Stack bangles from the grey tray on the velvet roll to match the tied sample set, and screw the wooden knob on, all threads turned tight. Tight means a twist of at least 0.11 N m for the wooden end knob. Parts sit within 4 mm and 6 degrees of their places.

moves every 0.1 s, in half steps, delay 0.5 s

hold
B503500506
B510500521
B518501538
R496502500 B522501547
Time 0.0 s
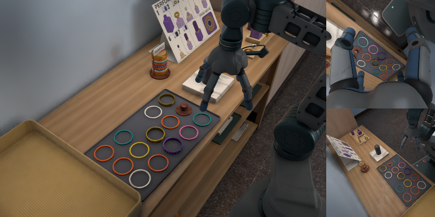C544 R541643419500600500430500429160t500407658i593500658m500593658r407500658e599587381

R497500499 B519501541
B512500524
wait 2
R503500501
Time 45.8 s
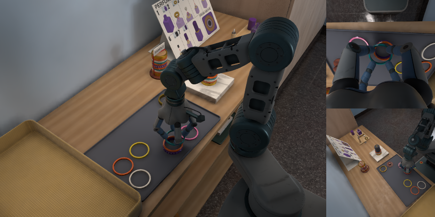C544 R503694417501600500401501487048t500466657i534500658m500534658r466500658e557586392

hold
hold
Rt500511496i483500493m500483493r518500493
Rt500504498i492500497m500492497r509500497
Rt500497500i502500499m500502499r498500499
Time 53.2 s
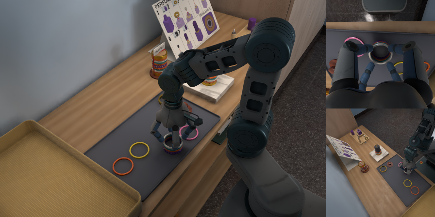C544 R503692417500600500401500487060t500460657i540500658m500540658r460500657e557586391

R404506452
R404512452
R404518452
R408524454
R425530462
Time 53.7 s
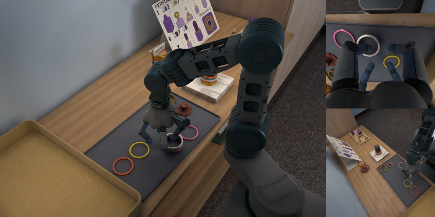C544 R488689410500600500401501487060t500460657i540500658m500540658r460500657e547587391

R444536471
R469536484
R487532494
R497522499
R501514502
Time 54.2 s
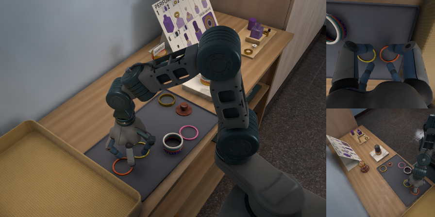C544 R464694398501600500401501487060t500460657i540500658m500540658r460500657e524590388

hold
hold
hold
Rt500510500i495500500m500499500r510500500
hold
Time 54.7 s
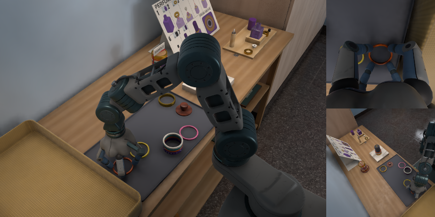C544 R459702396500600500401500487060t500460657i540500658m500540658r460500657e517593388

Rt500505500i495500500r505500500
Rt500501500i494500500r505500500
Ri494500500r501500500
hold
Rt500505498i493500497m500492498r508500497
R500504500t500510496i486500494m500485495r516500494
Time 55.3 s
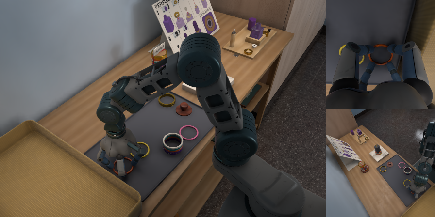C544 R460701396500600500401500487053t500467658i536500658m500539658r467500658e517593388

Rt500513495i481500492m500481493r521500491
hold
hold
hold
R500502500
R500498500
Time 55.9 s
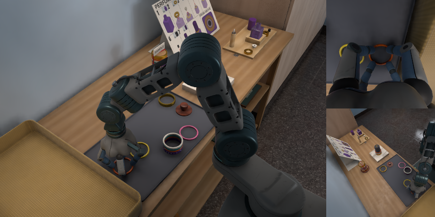C544 R460701396500600500401500487049t500467657i534500658m500535657r466500658e517593388

R500492500
R500480500
R509468504
R526460512
R551458525
R573460537
R587468545
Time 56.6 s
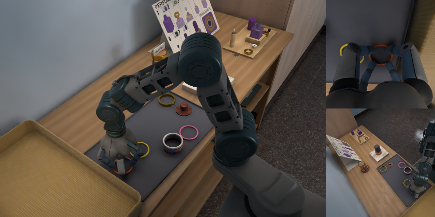C544 R460699396500600500401500487048t500468657i534500658m500535657r467500658e518592388

R593476548
R595484547
R595490547
R589498544
R578504538
